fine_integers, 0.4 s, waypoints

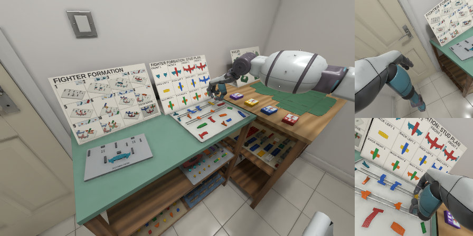R 720 -630 75, 0 1 -100, 100 -6 0, 4, tips 24 41 133, 26 77 135, 9 54 93. L 541 346 244, 0 0 -100, -100 0 0, 119, tips 22 14 152, 30 -130 154, 6 -130 154. Base. Head -34 36. Camera 250 -49 449, 68 -45 -58, -55 -83 0
71958,-63009,7530,-22771,-21550,-66,432,2364,4071,13347,2636,7663,13515,888,5422,9323,54054,34552,24381,22213,-22208,14,11900,2155,1359,15193,2991,-12960,15360,582,-13012,15448,0,0,0,-5872,6234

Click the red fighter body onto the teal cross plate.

72866,-71412,5825,-22773,-21601,-69,454,2371,4046,13352,2617,7670,13509,887,5424,9333,54075,34539,24391,22207,-22204,1,11900,2155,1359,15193,2991,-12959,15360,582,-13012,15448,14,10,3,-5847,6237
